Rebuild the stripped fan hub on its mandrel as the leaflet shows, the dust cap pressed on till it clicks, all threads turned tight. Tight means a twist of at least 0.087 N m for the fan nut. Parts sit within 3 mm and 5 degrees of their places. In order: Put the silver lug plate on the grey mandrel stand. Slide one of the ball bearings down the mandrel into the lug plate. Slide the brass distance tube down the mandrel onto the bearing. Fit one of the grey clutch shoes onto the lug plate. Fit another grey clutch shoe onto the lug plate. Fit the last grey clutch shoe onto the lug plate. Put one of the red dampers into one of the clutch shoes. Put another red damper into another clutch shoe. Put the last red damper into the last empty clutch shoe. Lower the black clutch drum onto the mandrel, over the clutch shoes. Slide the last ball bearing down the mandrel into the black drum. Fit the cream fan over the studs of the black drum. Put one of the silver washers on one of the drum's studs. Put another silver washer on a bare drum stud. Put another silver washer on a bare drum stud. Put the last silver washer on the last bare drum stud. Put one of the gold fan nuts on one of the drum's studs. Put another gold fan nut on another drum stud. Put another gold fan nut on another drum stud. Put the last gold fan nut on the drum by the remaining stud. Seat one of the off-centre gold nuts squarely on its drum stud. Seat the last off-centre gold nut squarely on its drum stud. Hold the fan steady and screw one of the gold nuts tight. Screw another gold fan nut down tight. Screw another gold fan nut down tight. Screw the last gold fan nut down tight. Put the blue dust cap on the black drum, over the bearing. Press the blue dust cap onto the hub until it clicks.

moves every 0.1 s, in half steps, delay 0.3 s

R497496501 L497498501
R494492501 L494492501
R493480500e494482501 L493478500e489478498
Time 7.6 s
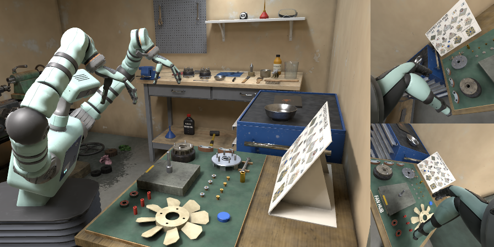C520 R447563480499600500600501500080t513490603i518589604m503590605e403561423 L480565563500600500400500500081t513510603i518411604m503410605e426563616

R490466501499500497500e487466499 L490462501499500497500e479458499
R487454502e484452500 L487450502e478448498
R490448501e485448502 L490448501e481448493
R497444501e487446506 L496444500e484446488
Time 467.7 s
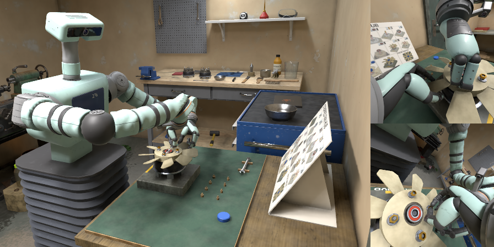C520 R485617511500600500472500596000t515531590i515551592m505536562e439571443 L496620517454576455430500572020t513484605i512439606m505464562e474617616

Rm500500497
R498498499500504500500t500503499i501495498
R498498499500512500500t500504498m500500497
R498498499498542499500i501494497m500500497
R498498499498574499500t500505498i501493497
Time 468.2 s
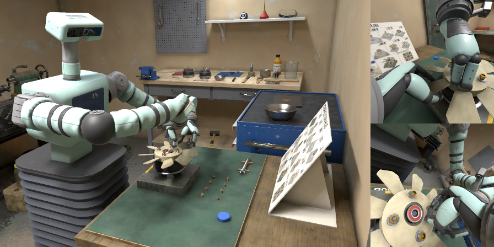C520 R485617512500600500473500596000t515531590i515550592m506536560e439571443 L496620517454576455430500572020t513484605i512439606m505464562e474617616

R498498496501588498500m500500497
R498498496503592499500e470444468
R498498499503592499500
R498498499500592500500m500500498
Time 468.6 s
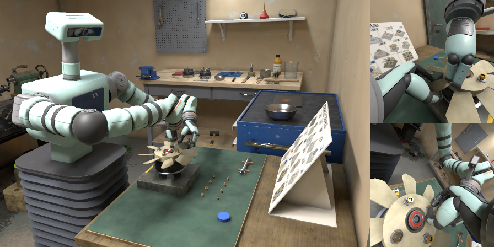C520 R486617511500600499512501599000t515531590i515550592m506536557e436568437 L496620517454576455430500572020t513484605i512438606m505464562e474617616

R497498498500592500500
R497498498501592498500
R497498498501592498500
R496498500501592498500m500501499
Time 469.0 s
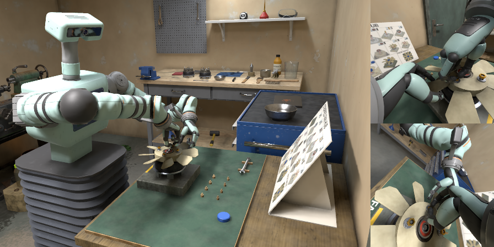C520 R485617511499600499574502568000t515531590i515550592m506537554e432553435 L496620517454576455430500572020t513483605i512438606m505464562e474617616

R497498501501594498500
R497498501500590500500
R497498501500560500500
R497498501500524500500
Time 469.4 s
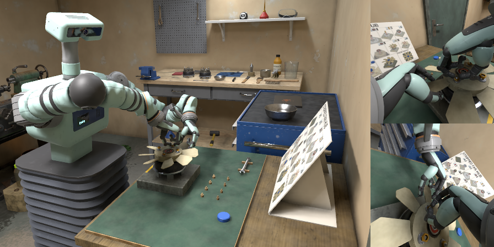C520 R485617511499600500600501503000t515531590i515550592m506537553e436546443 L496620517454576455430500572020t513483605i512438606m505464562e474617616

hold
hold
R498498499500484500500t501505497i501496497
R498498499500464500500t500502499i500498499
